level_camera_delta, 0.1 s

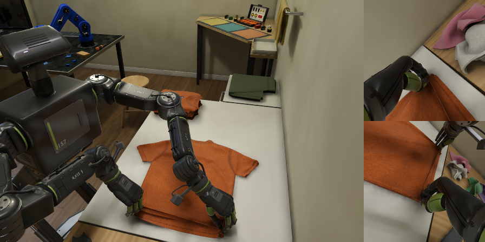R -185 739 587, -13 99 4, 94 13 -32, 0, tips 17 45 122, 21 60 126, 4 56 125, -12 52 122, -27 54 110. L 111 748 511, 13 99 -7, -87 15 47, 0, tips 17 -44 122, 21 -58 126, 4 -56 125, -13 -51 122, -28 -53 109. Base. Camera 776, -1 56 83, 100 2 0

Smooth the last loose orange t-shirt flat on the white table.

R498505492500502500500t501514494i499486495m501495498r500500500l500500500 L497502489499502499500t501484493i499515494m500505498r500499500l500500500 B500500500
